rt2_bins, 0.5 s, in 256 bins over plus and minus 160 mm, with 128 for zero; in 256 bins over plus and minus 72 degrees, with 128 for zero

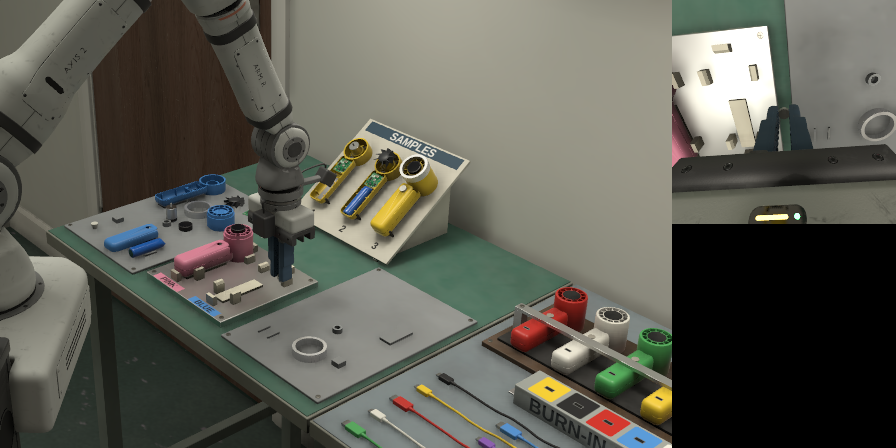R 333 -389 62, 0 -1 -100, -75 -66 1, 11. Base. Camera -1230 -451 942, 89 -1 -45, 0 -100 2

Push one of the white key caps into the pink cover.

0 196 188 141 128 128 128 255 128 128 128
